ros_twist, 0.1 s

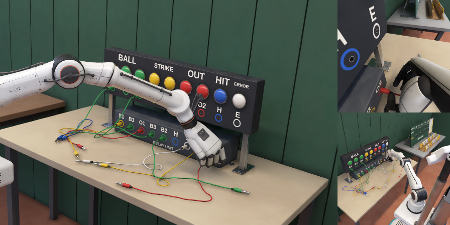R 816 -470 44, 49 24 -84, -1 -96 -28, 11, tips 27 43 155, 25 89 156, 9 62 102, -14 57 94, -31 56 82. Base. Camera -639 -1307 755, 77 56 -30, 60 -80 7

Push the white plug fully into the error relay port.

twist: {linear: {x: -0.127, y: -0.020, z: 0.109}, angular: {x: -0.09, y: 0.08, z: 0.00}}
gripper: {position: 0.009}
thumb: {thumb_x: 0.000, thumb_y: 0.000, thumb_z: 0.000}
index: {index_x: 0.000, index_y: 0.000, index_z: 0.000}
middle: {middle_x: 0.000, middle_y: -0.002, middle_z: 0.012}
ring: {ring_x: 0.000, ring_y: 0.000, ring_z: 0.000}
little: {little_x: 0.009, little_y: -0.002, little_z: 0.017}
cmd_vel: {linear: {x: 0.000, y: 0.000}, angular: {z: 0.00}}
